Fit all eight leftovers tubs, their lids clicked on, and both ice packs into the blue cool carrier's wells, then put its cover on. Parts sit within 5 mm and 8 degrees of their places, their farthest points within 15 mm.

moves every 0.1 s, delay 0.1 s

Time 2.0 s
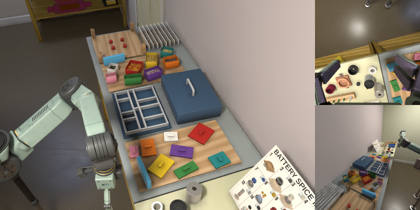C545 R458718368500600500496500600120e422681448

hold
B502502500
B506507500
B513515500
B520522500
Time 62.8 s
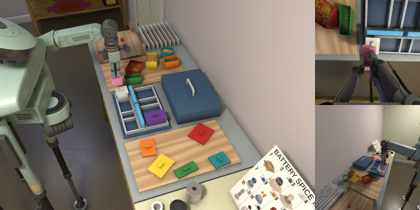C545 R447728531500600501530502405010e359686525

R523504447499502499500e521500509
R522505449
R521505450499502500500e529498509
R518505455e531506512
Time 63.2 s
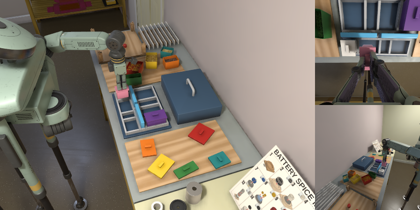C545 R454730513500600501529501404010e365685527

R516506463e528506510
R511506474
R507505483
R503503493
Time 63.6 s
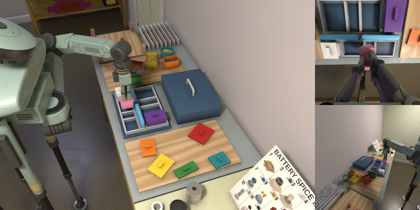C545 R460732498500600501528501404010e377685531

R501502498
hold
hold
R500507500
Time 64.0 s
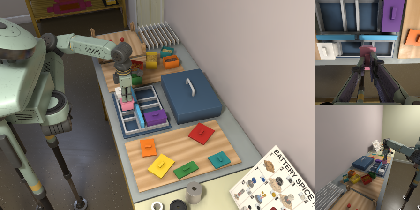C545 R460733498500600500528500404010e377685531

R500515500
R500522500
R500524500
R500522500
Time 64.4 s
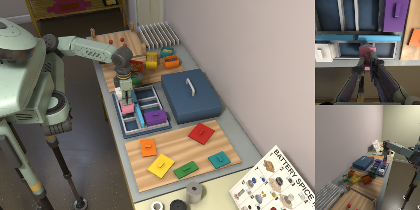C545 R461741498500600500528500404010e377688532

R500517500
R500514500
R500513500
R499512500
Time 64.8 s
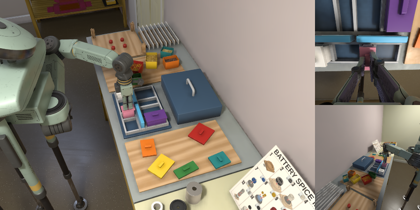C545 R461747498500600500528500404010e378691533

R500510500
R500506500
hold
hold
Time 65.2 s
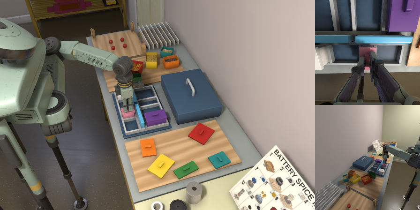C545 R461750498500600501528501404010e377692533

R500501500500500500522
hold
hold
hold
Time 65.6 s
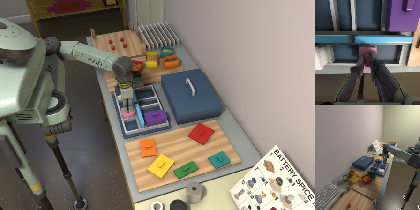C545 R461750498500600501527501404017e377692533

hold
hold
hold
hold
R501494499
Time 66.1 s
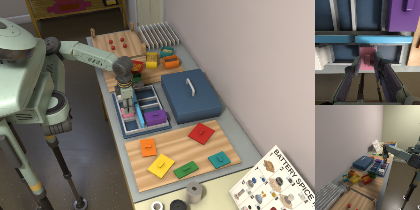C545 R460750498500600501527501404032e377692533

R503488496
R511485488
R519486479500499500500
R528490468500498500500e544487500
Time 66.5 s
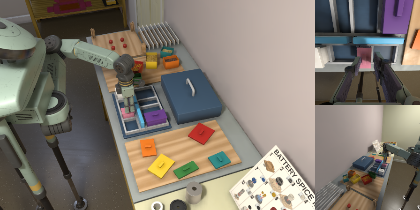C545 R464745493500600501528501404033e383688533

R534494460500497500500e558498502
R538498456500496500500e565501499
R539501455500495500500e564498493
R539502456500495499500e565505490
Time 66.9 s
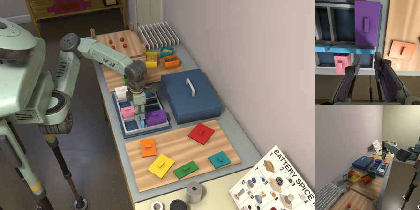C545 R479743476499600501533501406033e408686531

R538503456499496499500e562507486
R539505455499496499500e559502480
R539505455500496499500e555495473
R539505455500495499500
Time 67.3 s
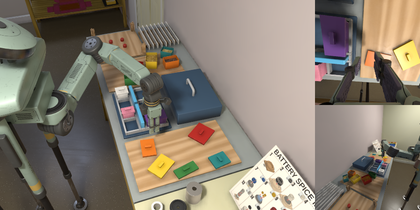C545 R495745458500600501539501408033e433687523

R538506456500495499500
R539506456500496499500e550509467
R539507456500496499500e550519466
R539509456499496499500e545518464
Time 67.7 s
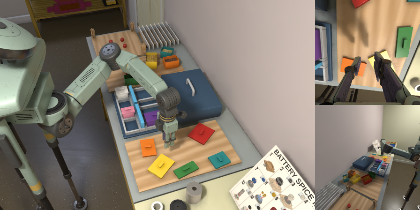C545 R510747439500600501544501410033e454690509

R537510459499496499500
R532509464500497499500
R527509471500498499500
R519509480
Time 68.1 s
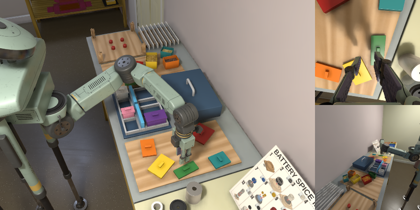C545 R523751423499600501548501413033e467693494

R511508489
R505506496
hold
hold
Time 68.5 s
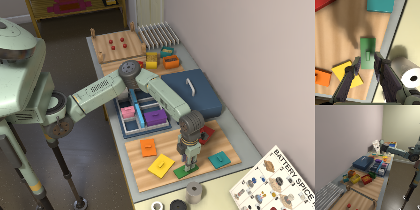C545 R526754420500600500549500413033e470695491

hold
R500504500
R500510499
R499515499
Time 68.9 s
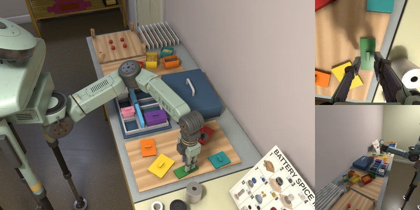C545 R526756420500600500549500413033e470696491

R499516500
R500513501
R500509500500500500467
R500505500
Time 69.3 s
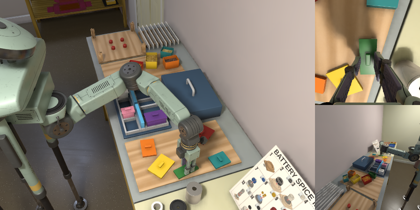C545 R526761420500600500549500413032e470698492

R500503500
hold
hold
hold
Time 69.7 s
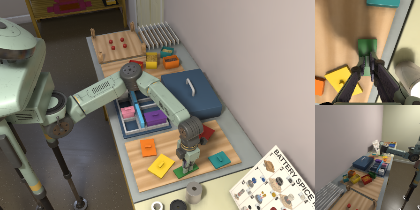C545 R526762420500600500549500413011e470698492

R500492500
R499484501
R497473506
R494467514500501500500
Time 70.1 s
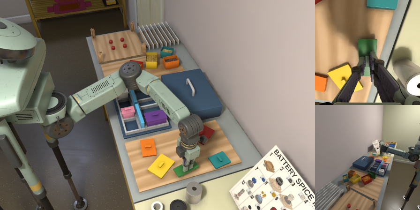C545 R526756421500600500549500413010e469695492

R488464526500502500500
R482467536500503500500
R478473545500503500500
R476479550500504501500e466495537
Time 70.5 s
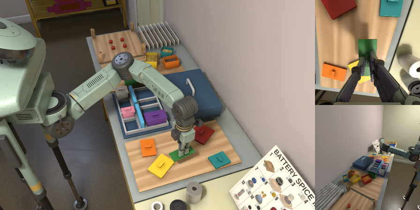C545 R519742435502600500545499411010e459689503

R474486553500504501500e463500538
R474490554500504501500
R474494554500504501500
R473496555500504501500
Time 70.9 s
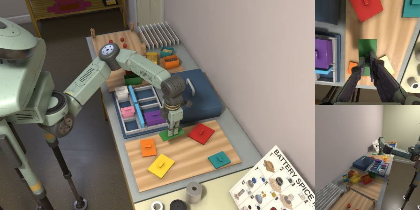C545 R510738454501600500541499409010e447689515

R473499554501504501500
R474499553501504501500
R474500553500504501500
R474500555500504501500
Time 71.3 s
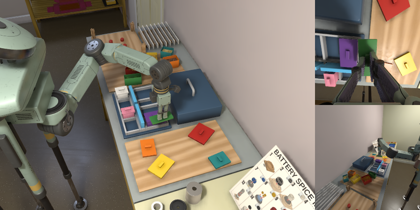C545 R498737478501600500535500406010e424692529

R473501555500504500500
R474500554501504500500e452499511
R474500554501504500500e453496507
R474500554501504501500e458501505
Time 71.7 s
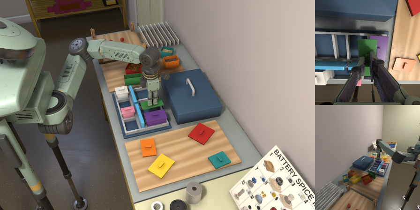C545 R487737501501600500529500404010e404693535

R474501553500504501500
R474500554500504500500e462502501
R474500554500504500500e463493497
R474500554501504500500e467494496
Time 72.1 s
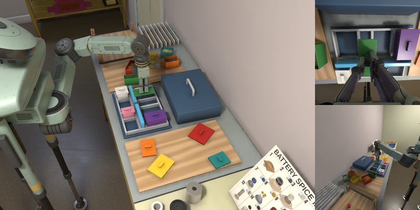C545 R477737523501600499524499403010e388694535

R474501554501504500500e473504498
R474502553501504500500
R474504553500504500500
R475505551500503500500e482494495
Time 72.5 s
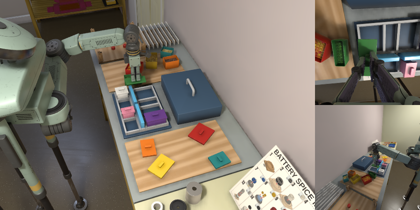C545 R466738545501600499518499402010e378697535

R478507547501502500500e486491495
R482508538
R489510524501501500500
R493510515
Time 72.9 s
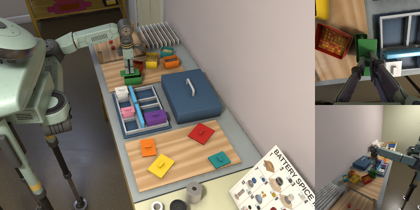C545 R459741561501600500516500401010e373696534

R497507506
hold
hold
hold
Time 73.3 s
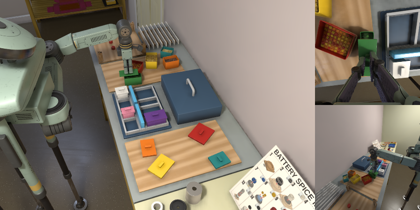C545 R458743563501600500516500401010e373697534

hold
hold
R501499499
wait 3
R506503502500499500500
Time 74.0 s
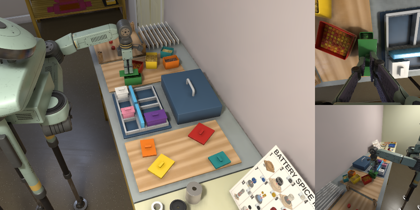C545 R458743562501600500516500401010e373697534

R511505503
R513509503
R510512503501499500500
R505512501
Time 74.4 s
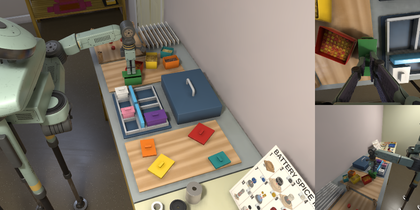C545 R463746564500600500517500401010e377698535

R502511500
R500509500
R500509500
R500510500
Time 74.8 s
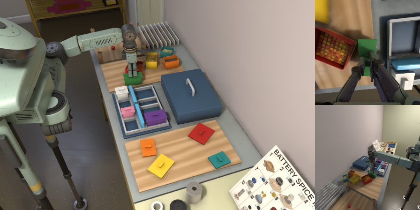C545 R463750564501600501517501402010e377700535

R500511500
R500516500
R500520500
R500521500
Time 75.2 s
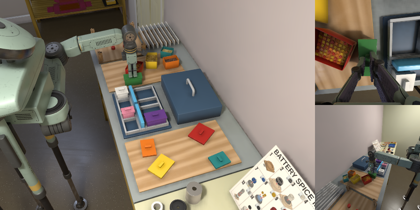C545 R463750564501600501517501402010e378700536

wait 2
R500514500
R500505500
R501491498499499500500
R502475495
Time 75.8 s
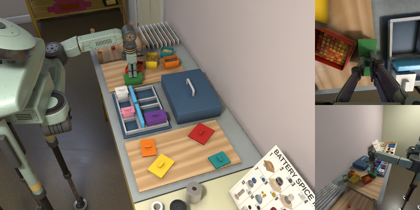C545 R463750564501600501518501402010e377700535

R505459489500498500500
R509455482500498500500
R515460473500498500500
R519470465500497501500
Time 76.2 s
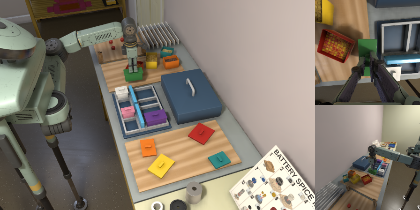C545 R466735558501600501520501402010e381691533

R523483457500497501500
R525493451499497500500
R525501450499497500500
R525504450499497500500
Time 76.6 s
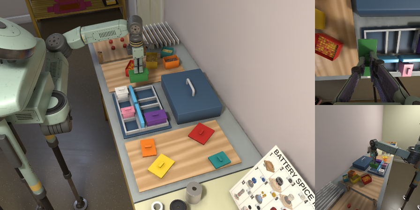C545 R475729540500600501524501403010e388686532

R522507458500498500500
R518507466
R512507476500499499500
R508506484
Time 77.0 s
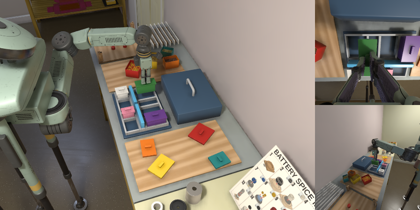C545 R483731525500600501527501404010e394684532

R504504493
R502502498499500500500
hold
hold
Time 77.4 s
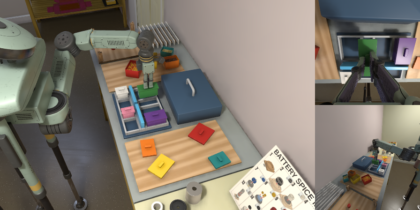C545 R485733521500600501527501404010e396685532

hold
hold
hold
R499500501
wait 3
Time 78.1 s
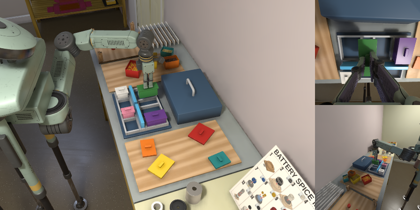C545 R485733521500600500527500404010e396685532

R500507499
R500515499
R500523499
R500525500500500499500
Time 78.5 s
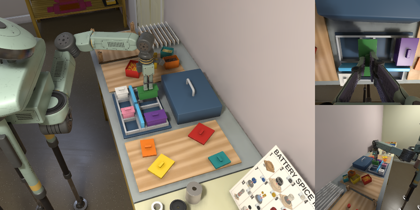C545 R485738521500600500527500404010e395687533

R500522500
R500517500
R500514500
R500514500
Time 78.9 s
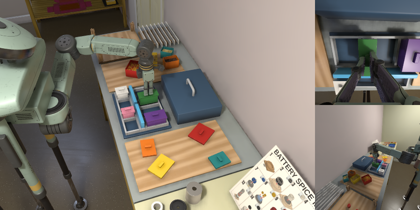C545 R485746521501600501527500404010e395691534

R500512500
R500510500
hold
hold
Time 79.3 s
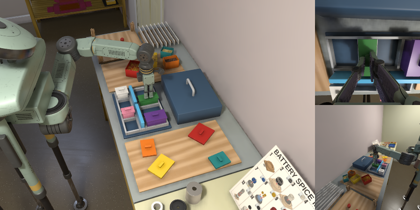C545 R485750521501600501527500404010e395692535

R500502500500500500522
hold
hold
hold
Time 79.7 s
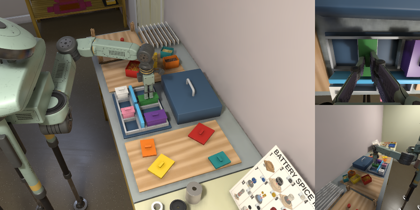C545 R485750521501600501527500404020e395692535

hold
hold
hold
hold
R500494499
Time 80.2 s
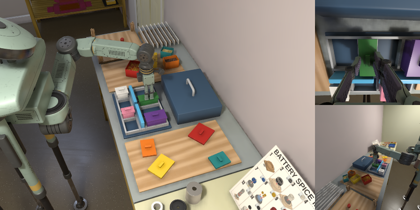C545 R485750521501600501527500404032e395692535

R502486497500501500500
R510478489500503500500
R518476480500505500500
R528480470500510500500
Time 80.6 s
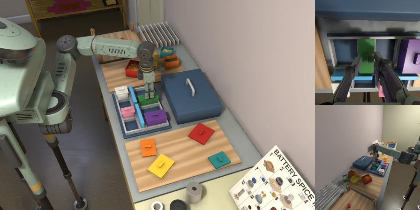C545 R486745519501600500526500403033e397690534

R535486462500516500500
R537492459500520500500
R537497459501520500500
R537499459501521500500
